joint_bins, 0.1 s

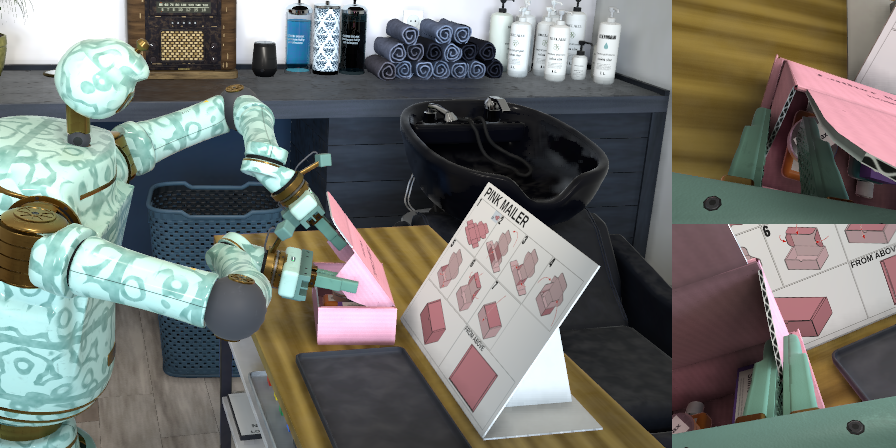R joints 94 16 -99 117 43 -126 145, 580 -18 107, 98 -1 -18, -2 -100 -5, 2. L joints 123 42 -104 125 -152 96 68, 558 164 123, 68 6 -73, 13 -99 5, 22. Torso joints 221. Base. Camera 525 -1578 741, 1 95 -32, 100 0 4

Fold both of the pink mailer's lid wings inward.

128 128 128 128 128 128 128 0 128 128 128 129 128 128 128 51 128 128 128 128
